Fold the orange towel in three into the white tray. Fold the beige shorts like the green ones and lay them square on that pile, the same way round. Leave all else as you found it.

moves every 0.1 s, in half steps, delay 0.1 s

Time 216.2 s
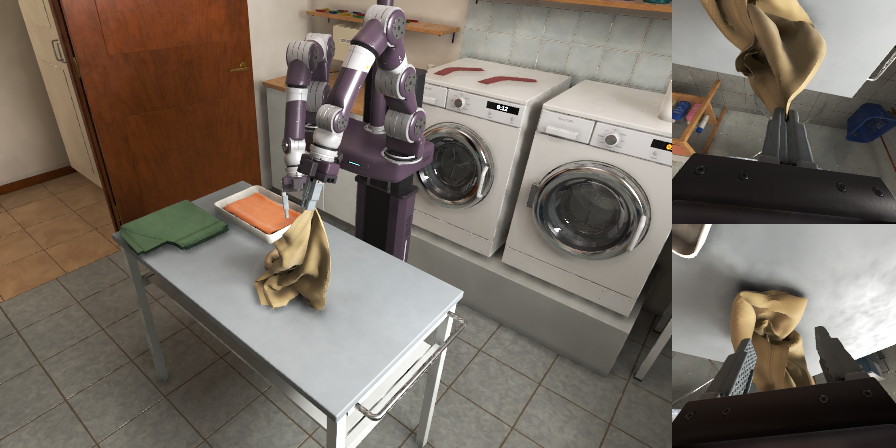C533 R475697565509588454598500518070e477582616 L485651500474591469575500434004e533549554

L474496510 B493513500
L474496510 B493514500
L472498509 B493515500
L470498509 B493515500
L468498509 B493515499
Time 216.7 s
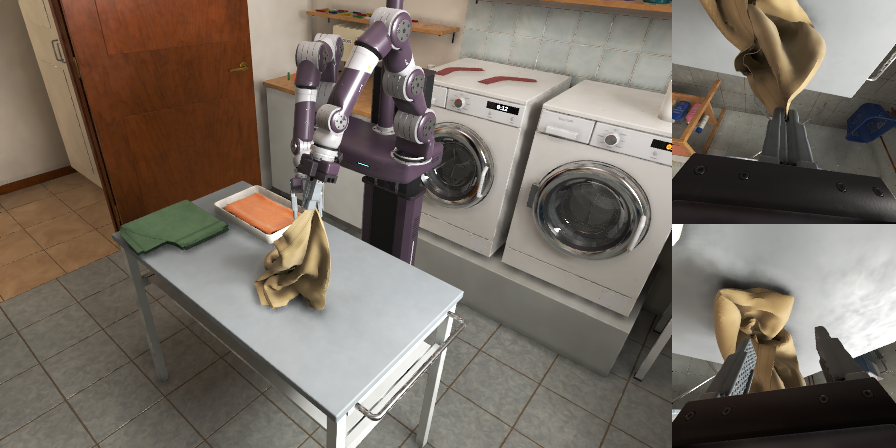C533 R483697563509588454598500518070e485582614 L485651500474591469576500434004e537551553

L468498511 B492515499
L468498511 B492515500
L468496511 B492516500
L468496511 B492516500
L468498509 B492516500
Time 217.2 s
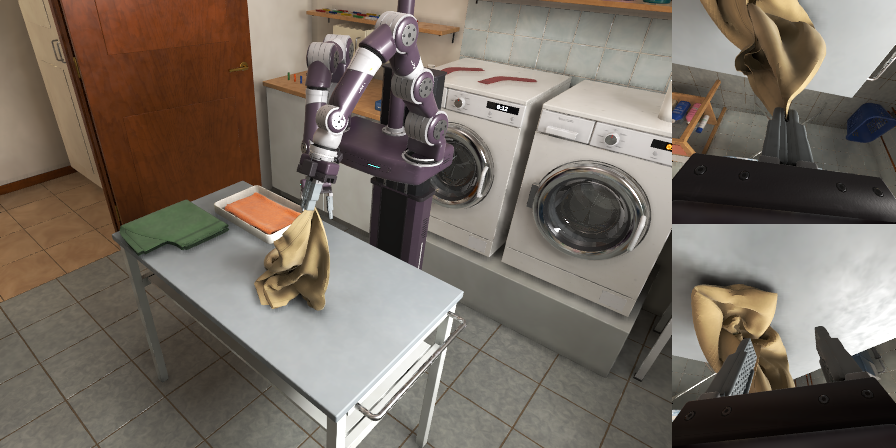C533 R491697561509588454598500518070e494582612 L485651500474591469575500434004e541552551

L470498509 B493515500
L470498509 B493515500
L470498509 B493515500
L470496509 B493514500
L474496510 B493513500
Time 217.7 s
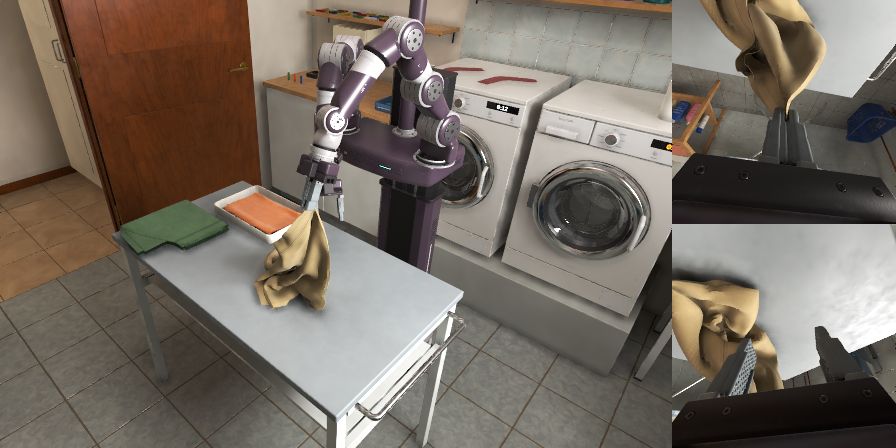C533 R500698559509588454598500518070e502582610 L485651500474592470575500434004e545555549

L474498510 B493513500
L474496508 B494513500
L479498506 B495511500
L481498505 B495510500
L481498507 B495509500
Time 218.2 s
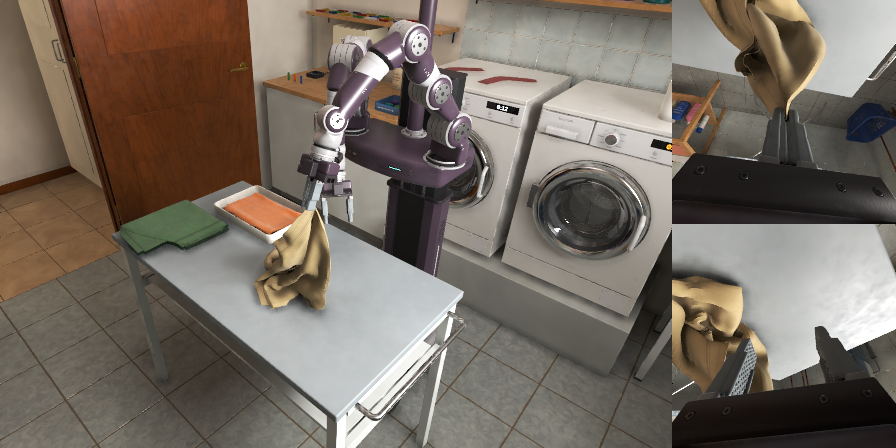C533 R507697557508588454598500518070e509582608 L485651500474592470575500434004e548557547

L483496507 B496508500
L489496506 B497507500
L489496504 B497506500
L491498503 B497505500
L495498503 B498503500
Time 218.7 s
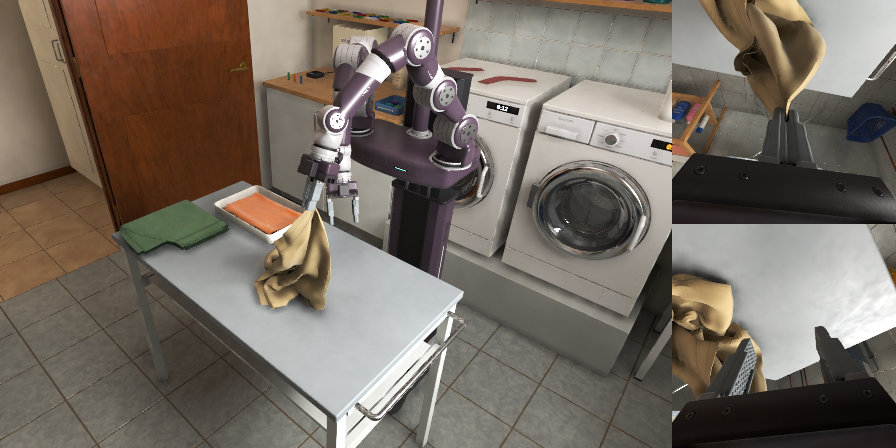C533 R511697556509588454598500518070e514582607 L485651500473591470575500434004e550559546

L497496504 B499502500
hold
hold
L502498502
hold
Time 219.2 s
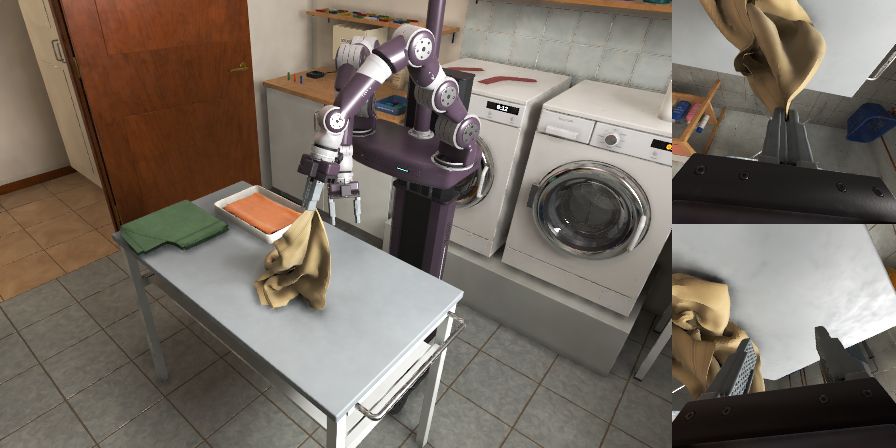C533 R513697556509588454598500518070e515582606 L485651499473591470575500434004e550559546

hold
hold
hold
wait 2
R502500500502502500500
R500504500506506499500
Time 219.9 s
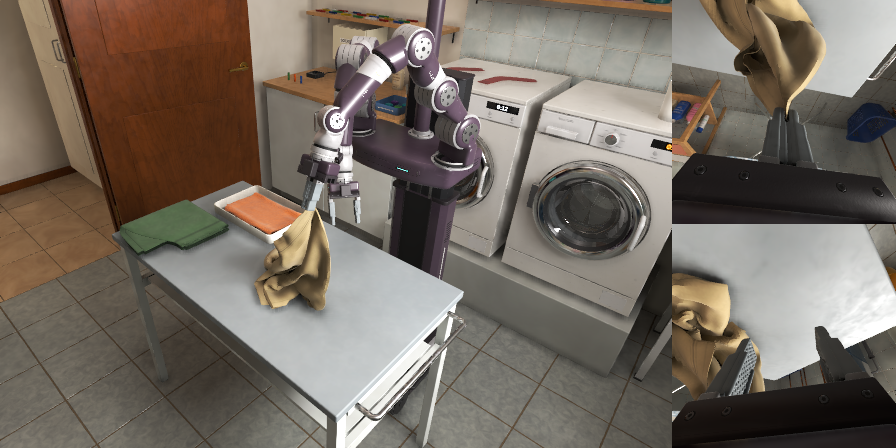C533 R512697556509588454598500518070e515582607 L485651500473591470575500434004e550559546

R498508498513512498500
R497512495518520499500
R493516493524528504500e509502461
R488520488525534508500e512510455
R483520481526540513500e516516446
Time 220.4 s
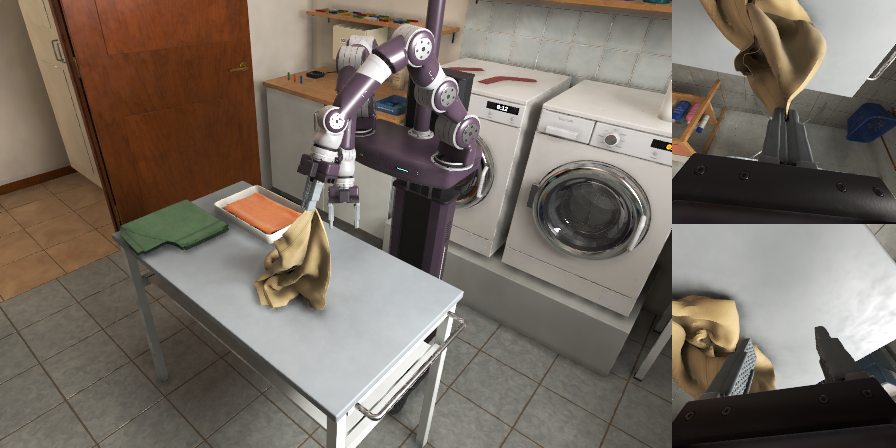C533 R511701554501594467600499501070e515582600 L485651500473591470575500434004e550559546

R478520474521546518500e521520439
R474518463514552527500e528524432 Le498500498
R472514450504556535500e536534431
R476510441495558542500e544544433
R481502434482556544500e551550438
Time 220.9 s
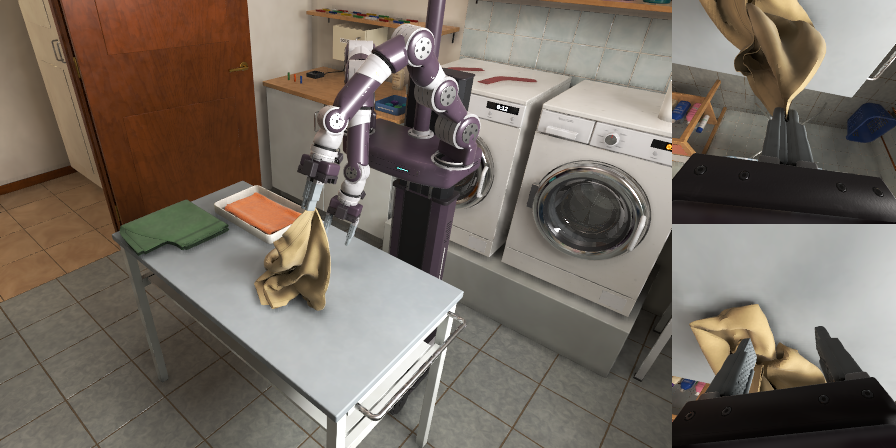C533 R504707545471595487588521458070e521588583 L485651500473591470575500434004e550559546

R488498427470550544500e554554444
R497494426458544543500e555558453
R506490428450540540500e558560459
R516486432447532535500e554556467
R520486441447524527500e549552476
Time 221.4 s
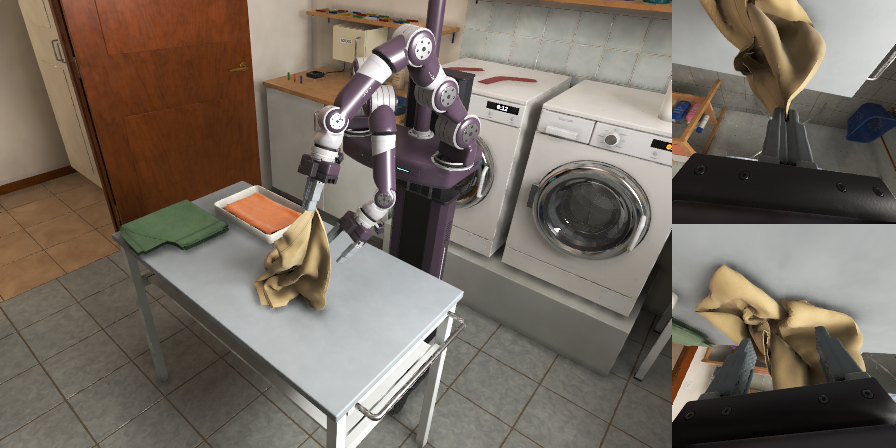C533 R503706526433572482551527418070e534602569 L485651499473591470575500434004e550559546

R523486451450518522500e541550487 Le500500500
R520488465458512517500e534540492
R519488475467506513500
R513494486479502506500
R505496495
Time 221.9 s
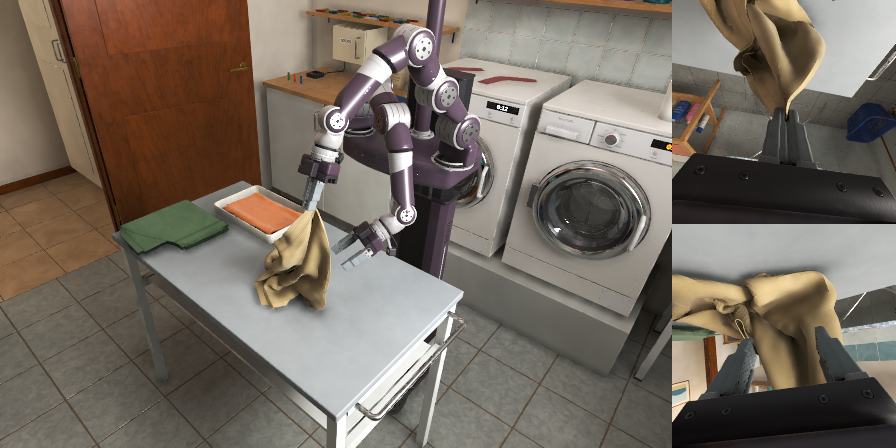C533 R508703515420551470536502407070e545613564 L485651499473591470575500434004e550559546

hold
hold
hold
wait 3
R480504513506510503495
R459512525511518506490
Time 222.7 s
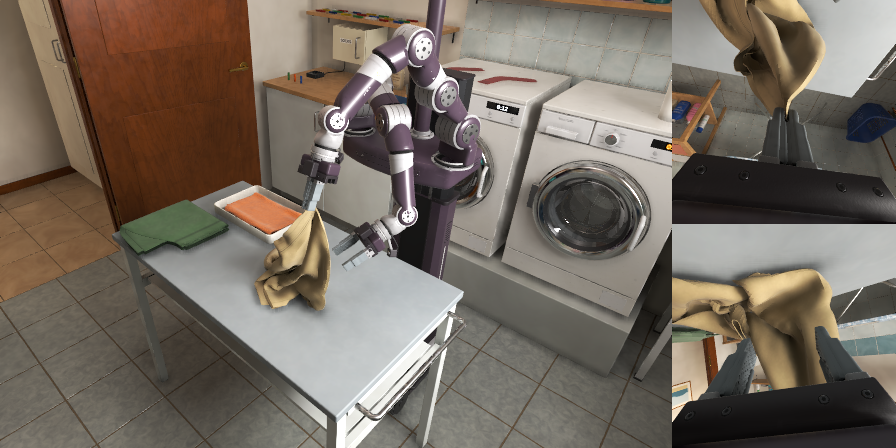C533 R508703515419550469536500407070e545614565 L485651499473591470575500434004e550559546

R448516530513520506500
R446516529513520506495
R449514528511522506500
R450514530511522506495
R450514530513520506500
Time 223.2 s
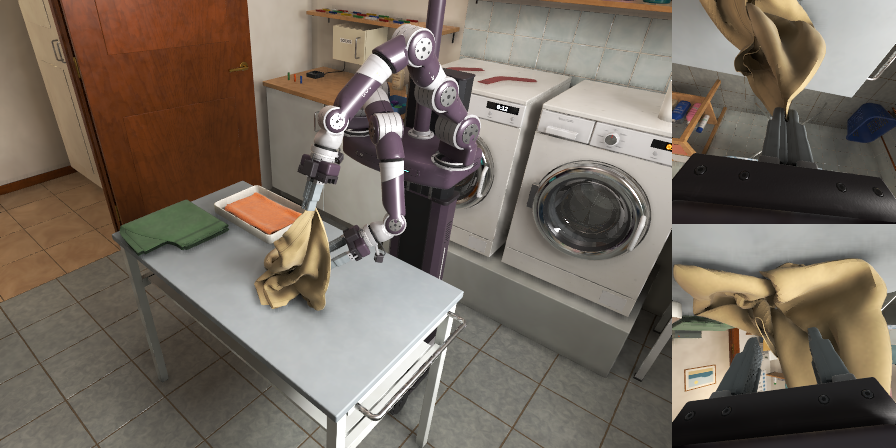C533 R495707521413548489519512403055e539620561 L485651499473591470575500434004e550559546

R454514529513518506500
R471508517508512503500
hold
hold
hold
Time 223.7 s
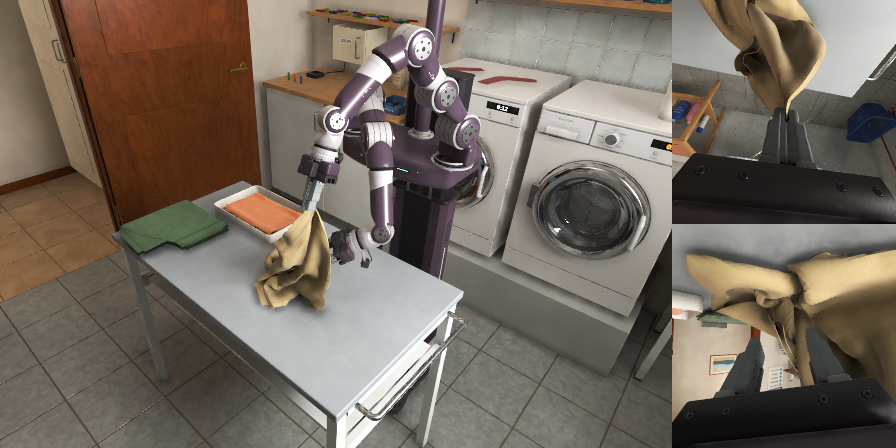C533 R486711526411546504506521402050e534625559 L485651499473591470575500434004e550559546

hold
hold
hold
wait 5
R487502506500500500493
R474506510500500500486
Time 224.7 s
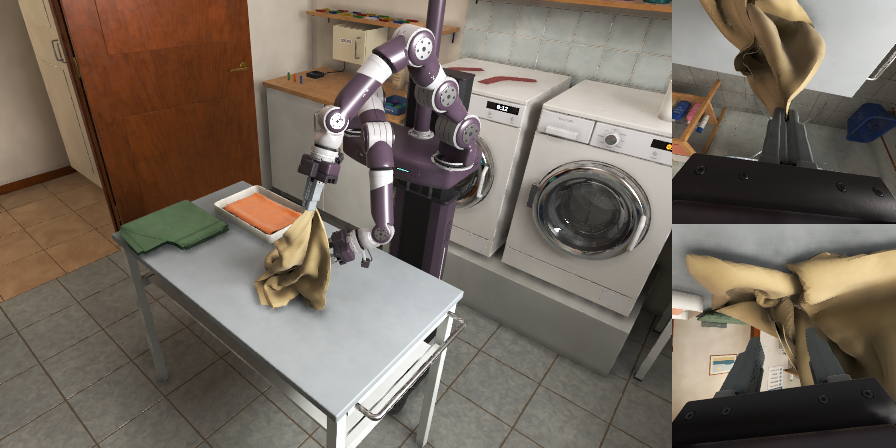C533 R486710526411546504506520402050e534625559 L485651499473591470575500434004e550559546

R466508510
R468508509
R468508509
R468508509
R466508506
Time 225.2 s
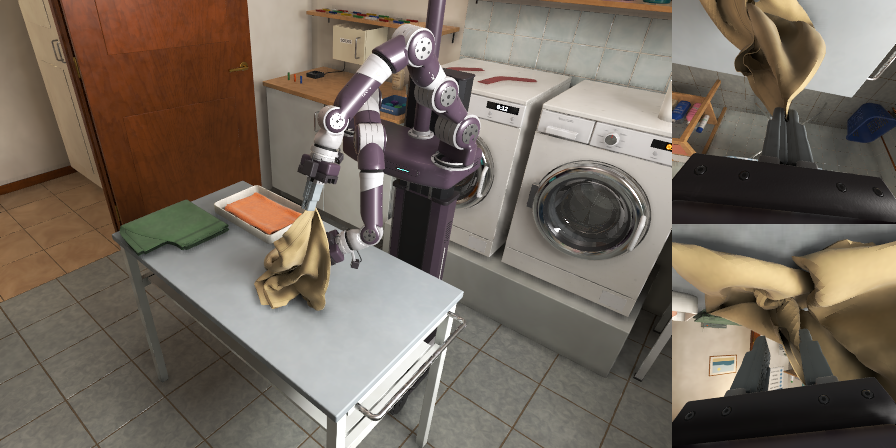C533 R478713528411546504506521402036e529626559 L485651499473591470575500434004e550559546

R471508505
R481504505
hold
hold
hold
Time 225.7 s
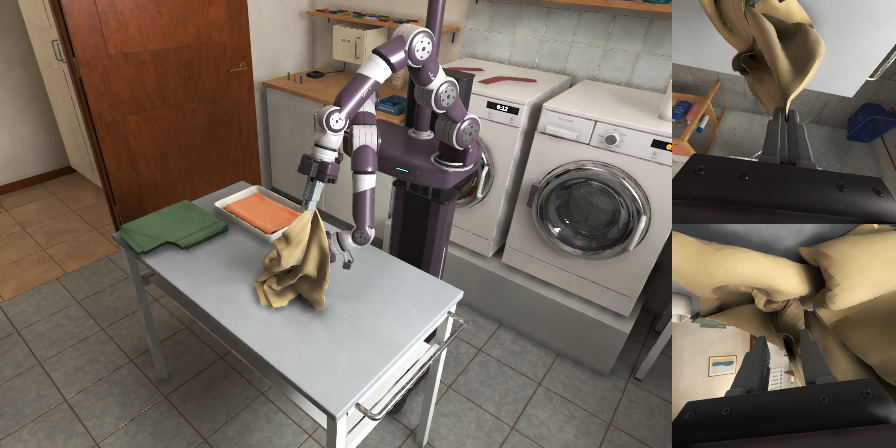C533 R473715529411546504506520402036e524628559 L485651500473591470575500434004e550559546

hold
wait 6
R500498502500500500464
hold
hold
hold
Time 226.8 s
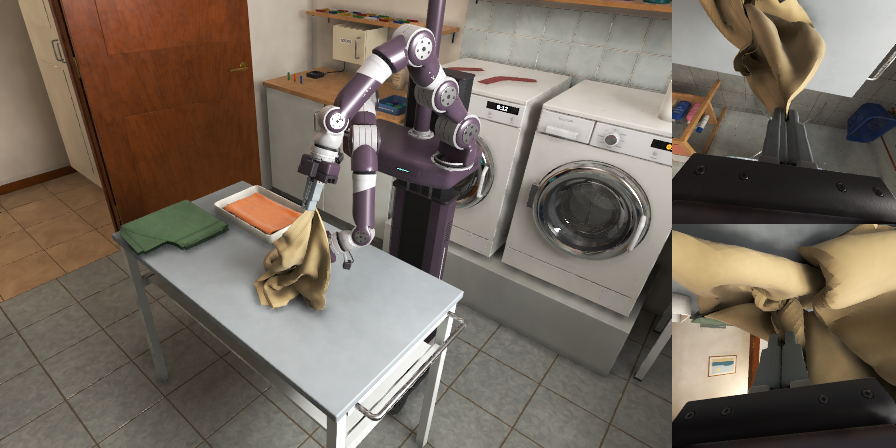C533 R472715529411546504506521402003e524628559 L485651499473591470575500434004e550559546

hold
hold
hold
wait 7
R499480504492492497500 L516494501502500498500
R499460508487482492500 L531492497505500495500
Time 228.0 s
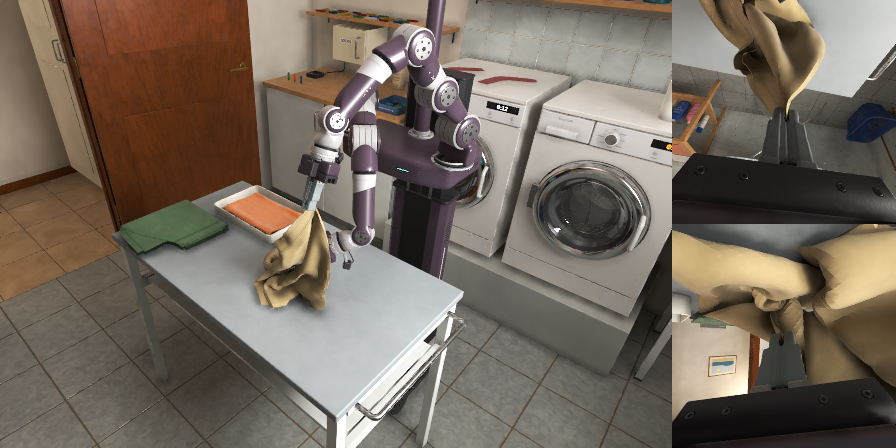C533 R472714529411546504506520402003e524628559 L485651499473592470575500434004e550559546

R500452512486478487500 L539490497505500495500
R500454514488478488500 L539490499505500495500
R497454516488478488500 L537490498507500495500
R495456515488478490500 L537492496507500493500
R497460516490476490500 L537494496507500493500
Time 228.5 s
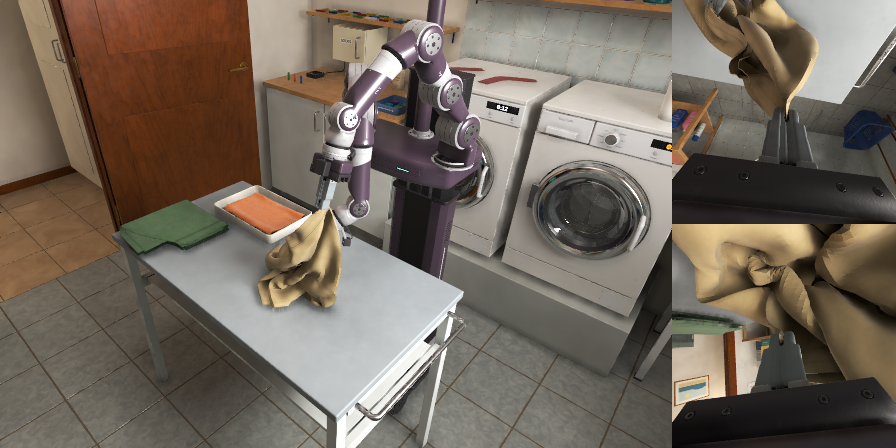C533 R472702532418554480528506404003e521608565 L495649498477594475575500434004e555556545

R497460516493474491500 L539496499505498495500
R497460520497474493500 L539494499505498495500
R496460522501472496500 L539494499507500493500
R496464522503472496500 L539494499507500493500
R494464523503472496500 L539496499507500493500
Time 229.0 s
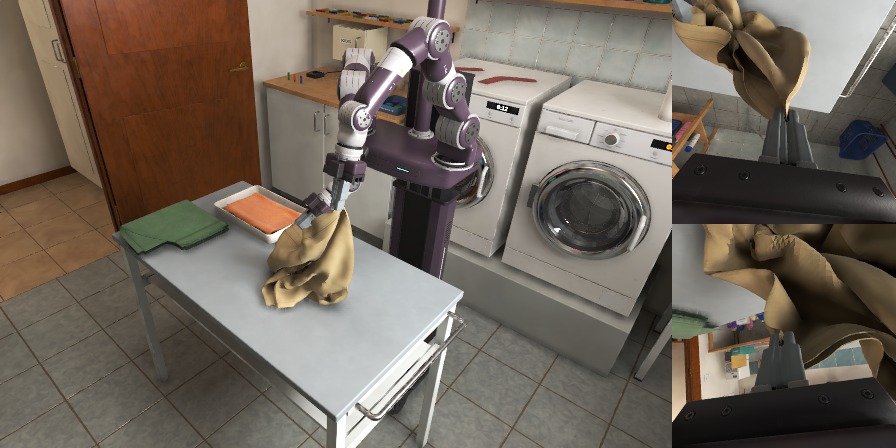C533 R471692536429558459550500414003e516593574 L505648496482596480575500434004e559554544

R494464523503472496500 L538496501507500493500
R494466525503472496500 L536496500507500493500
R493466527505472497500 L538496501505500495500
R495468530505470495500 L539496499505500495500
R493468529503470494500 L538496501507500493500
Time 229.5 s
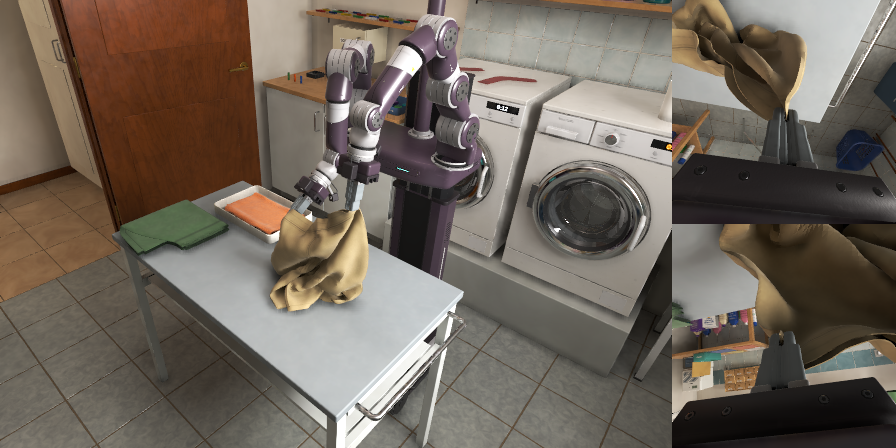C533 R470684543444562445571501429003e508582586 L514648496487598486575500434004e563553543

R493472527503474496500 L536498500507500493500
R497482518500484498500 L524498500
R501492508
hold
L502498502
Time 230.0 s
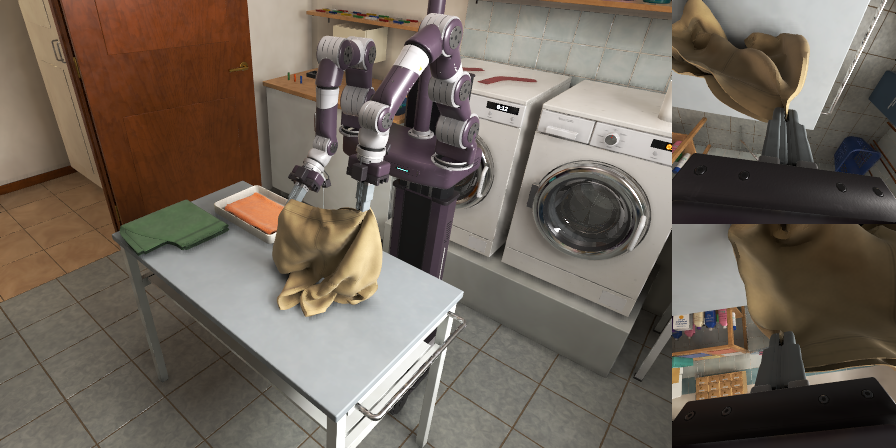C533 R469679547455564438581500441003e502575596 L520648495491599489575500434004e566552542

hold
hold
hold
hold
hold
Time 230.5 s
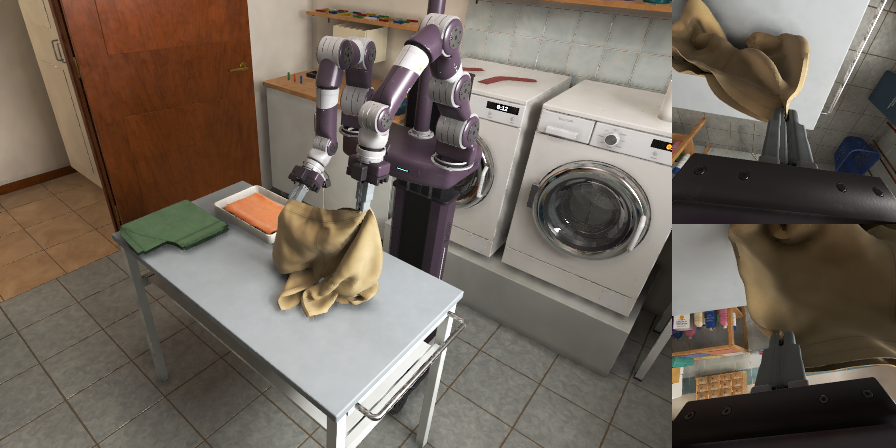C533 R469679547455564438581500441003e502575596 L520648495491599489575500434004e566552542

hold
hold
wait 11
Re492498488 Le500500500
Re483494471 Le500500500
Re478492464
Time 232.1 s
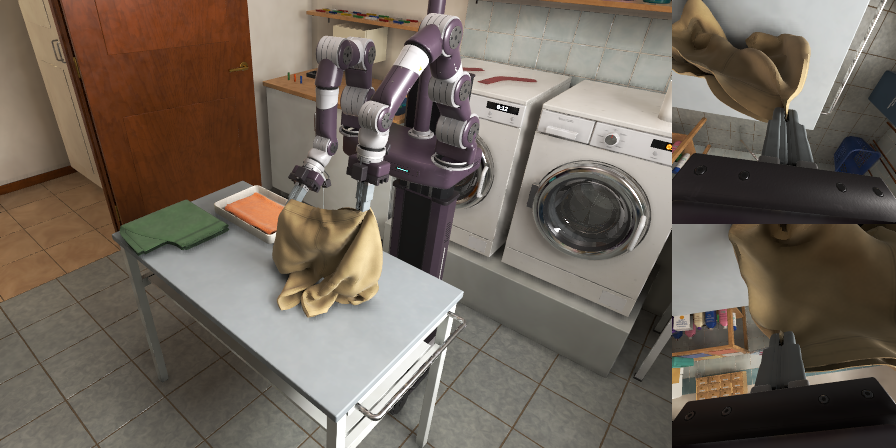C533 R469679547455564438581500441003e501575595 L520648495491599489575500434004e566552542

Re478496462 Le500500500
Re475496459
Re476498461
Re481498466
Re478498464
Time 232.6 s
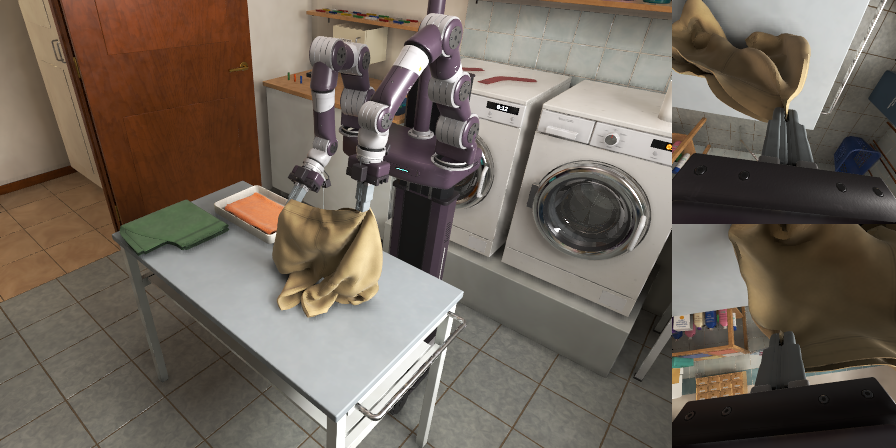C533 R469679547455564438581500441003e497574587 L520648495491599489575500434004e566552542

Re478498464
R500496500502498500500e464498437 Le498502498
R500492500508490503500
R500494500515482505500
R500490500519480507500
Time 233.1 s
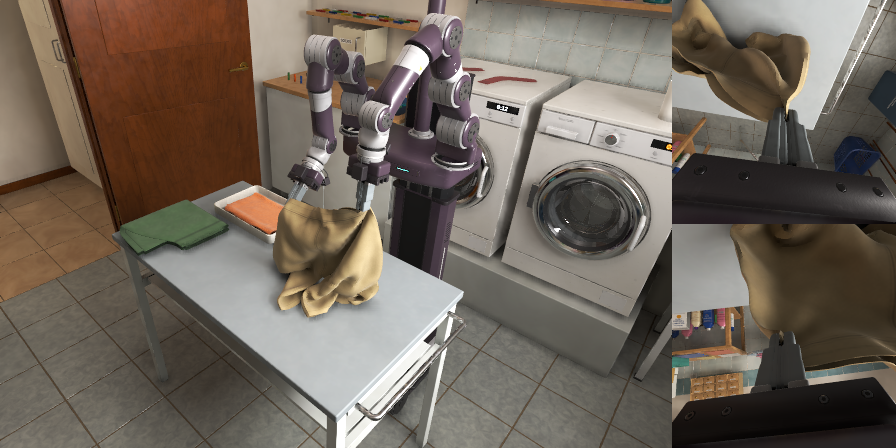C533 R469679547457566439583503445003e494572581 L520648495491599489575500434004e566552542

R501484504521478506500
R503482505521478506500
R500482502521478506500
R498484500523478506500
R498484498523478506500
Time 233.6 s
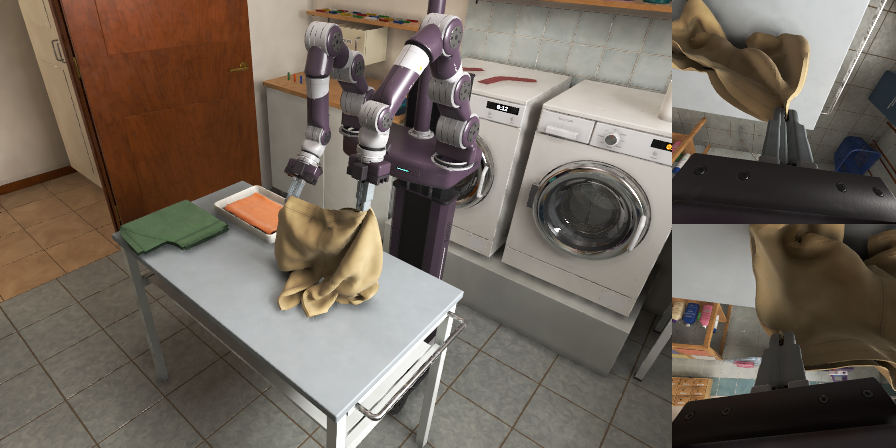C533 R468675547464575445592516463003e494564587 L520648495491599489575500434004e566552543

R500484500521478506500
R500484502522478504500
R500482502520478503500
R500482502520476503500
R500482502522476504500
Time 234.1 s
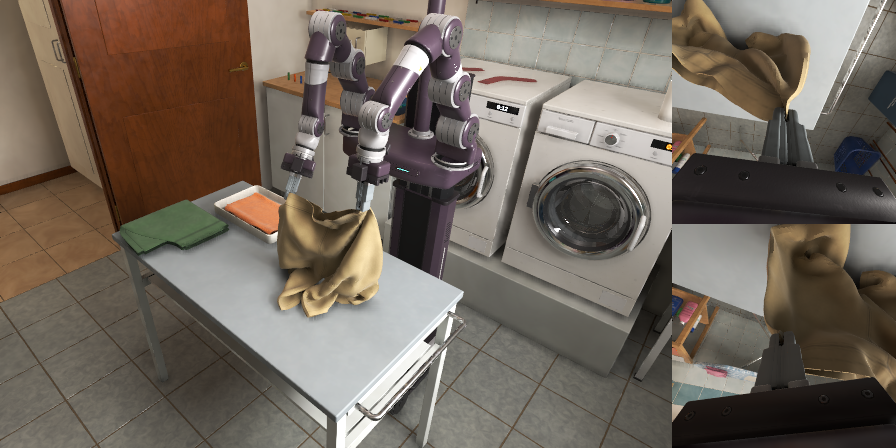C533 R468671547472584454596525487003e497558593 L520648495491599489575500434004e566552543

R498482500522478504500
R500482500520478501500
R500482500520476501500
R495486505518480503500
R497488504512484500500
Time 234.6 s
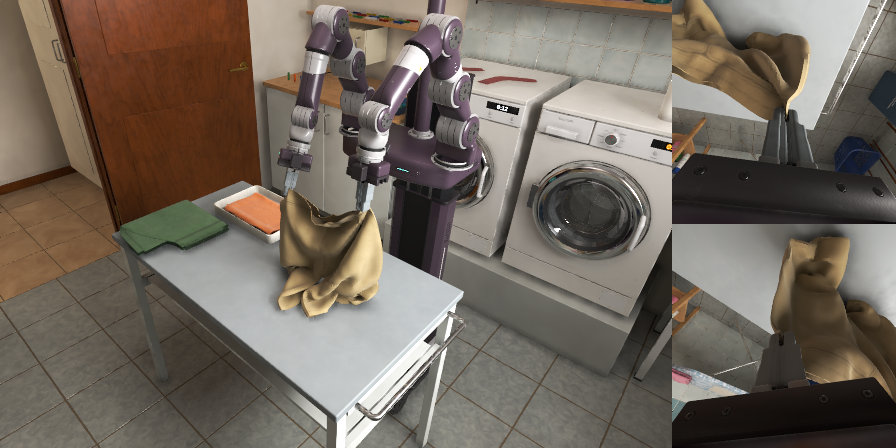C533 R467667547478591465595527512003e499555596 L520648495491599489575500434004e566552543

R502488500511486498500
R502488498511482496500
R502486500513478496500
R500482502516476499500
R500480502518476501500
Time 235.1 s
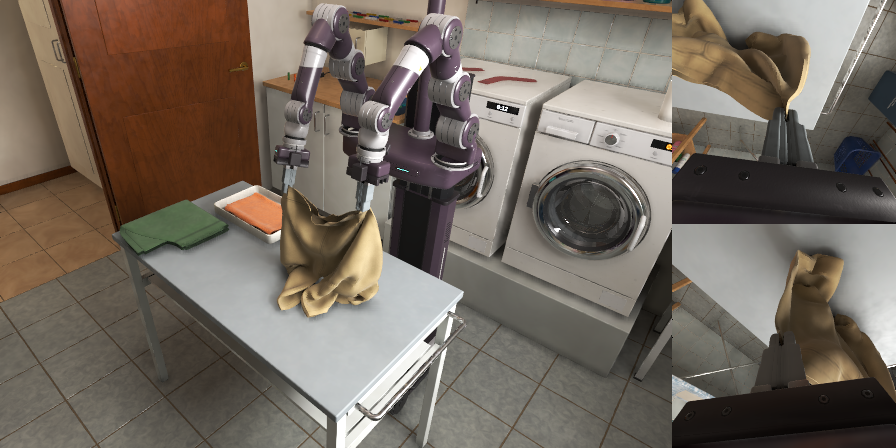C533 R467664547485595473592523530003e499554597 L520648495491599489575500434004e566552543

R500482502518474499500
R500482502517474497500
R500482502515474495500
R500482502515474495500
R500480502515474495500
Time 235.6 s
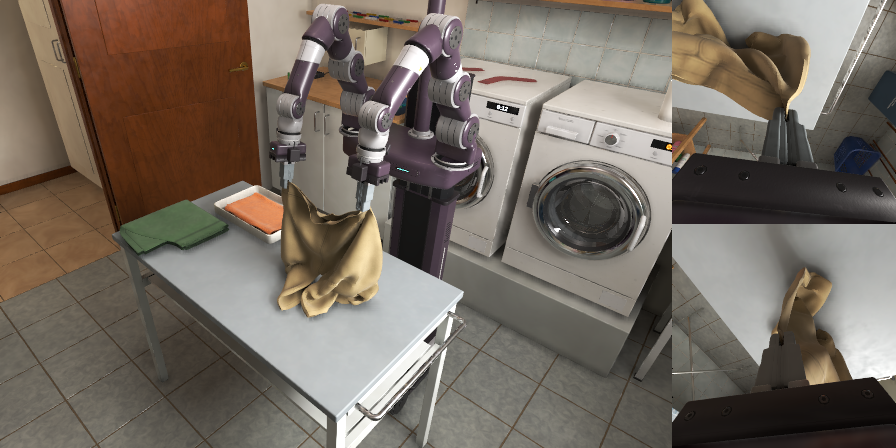C533 R467660547492599485583515554003e499554597 L520648495491599489575500434004e566552543

R500480502515474495500
R500480502515472495500
R500482502515474495500
R500484502513478494500
R500490502507488497500
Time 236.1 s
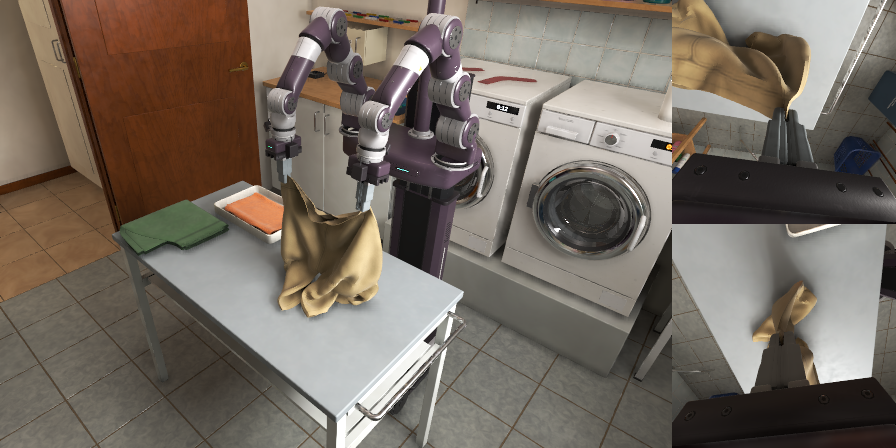C533 R466655547499600498568502573003e497556595 L520648495491599489575500434004e566552543

hold
hold
hold
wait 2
R502498502
R502492502 L502492502
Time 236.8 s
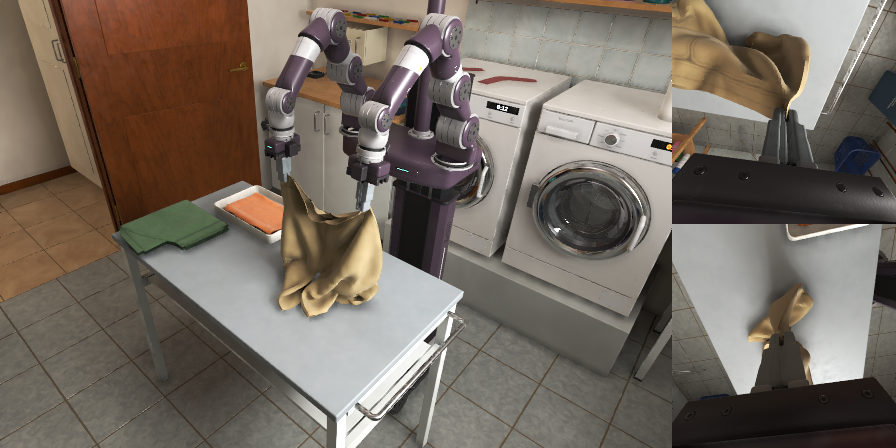C533 R466654547500600500566500575003e497556594 L520648495491599489575500434004e566552543

R502482502e498484498 L502480502e498484498
R502468502e496470497 L502468502e496470497
R502456502e498460498 L502456502e496460497
R502446502e500458502 L502448502e500458500
R502446502e500456502 L502446502e502456500
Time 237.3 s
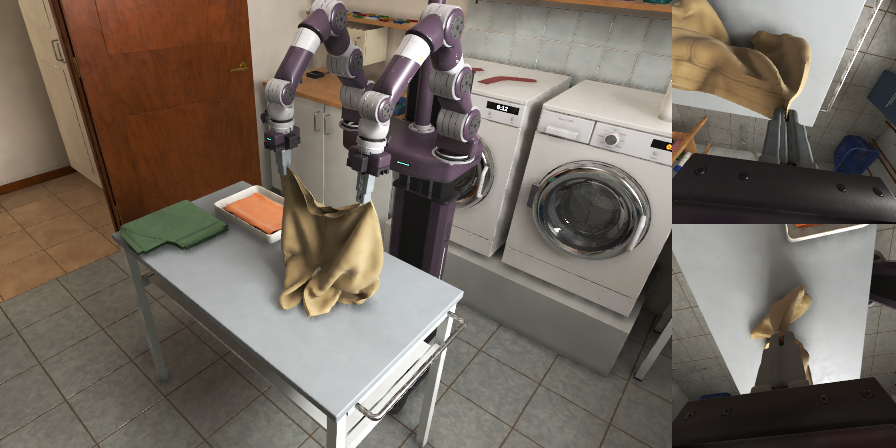C533 R466647547500600500566500575003e497551594 L520641495491599489575500434004e566546543

R502450502e498458500 L502448502e500456500
R502454502e498458498 L502452502e498458498
R502454502e498458498 L502454502e498458498
R502456502e498460498 L502458502e496460497
R502458502e498460498 L502458502e496460497
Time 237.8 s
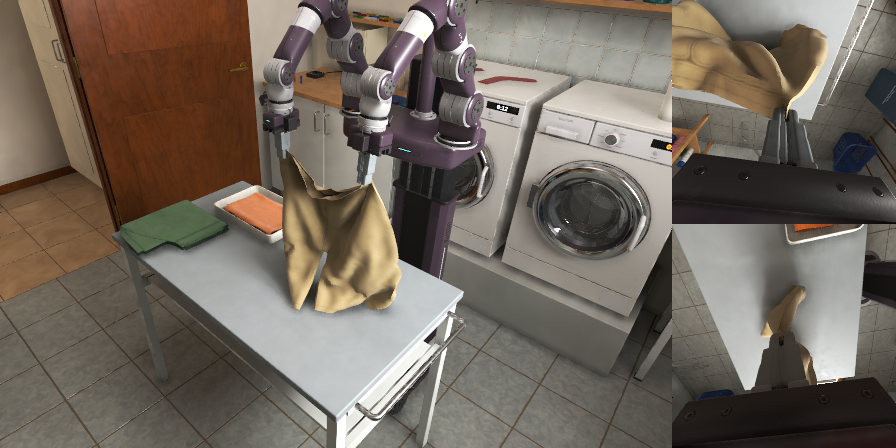C533 R466635547500600500566500575003e497539595 L520628495491599489575500434004e567534543

R502458502e496460497 L502456502e498458498
R502454502e498458498 L502454502e498458498
R502454502e498458498 L502454502e498458498
R502454502e498458498 L502454502e498460498
R502454502e498458498 L502454502e498458498
